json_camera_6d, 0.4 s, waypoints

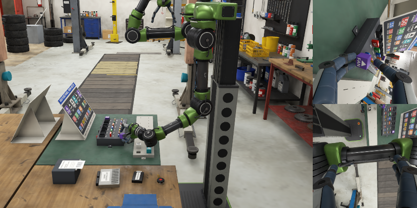R 47 -545 1972, -1 94 34, -100 0 -3, 126, tips 0 -75 146, 12 74 147, -12 74 147. L -199 188 1830, -62 29 73, -37 -93 6, 40, tips 0 29 145, 12 -28 146, -12 -28 146. Base. Camera 1647, 2 -94 -33
{"right": {"position": [0.047, -0.545, 1.972], "rotation": [0.025, 0.336, -0.942, -1.000, -0.004, -0.028], "gripper": 0.126, "thumb": [0.000, -0.075, 0.146], "index": [0.012, 0.074, 0.147], "middle": [-0.012, 0.074, 0.147]}, "left": {"position": [-0.199, 0.188, 1.830], "rotation": [-0.696, 0.230, -0.680, -0.369, -0.927, 0.063], "gripper": 0.040, "thumb": [0.000, 0.029, 0.145], "index": [0.012, -0.028, 0.146], "middle": [-0.012, -0.028, 0.146]}, "base": [0.000, 0.000, 0.000]}

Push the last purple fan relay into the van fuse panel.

{"right": {"position": [0.047, -0.545, 1.972], "rotation": [0.025, 0.335, -0.942, -1.000, -0.005, -0.028], "gripper": 0.126, "thumb": [0.000, -0.075, 0.146], "index": [0.012, 0.074, 0.147], "middle": [-0.012, 0.074, 0.147]}, "left": {"position": [-0.199, 0.184, 1.828], "rotation": [-0.696, 0.231, -0.680, -0.369, -0.927, 0.063], "gripper": 0.039, "thumb": [0.000, 0.029, 0.145], "index": [0.012, -0.028, 0.146], "middle": [-0.012, -0.028, 0.146]}, "base": [0.000, 0.000, 0.000]}
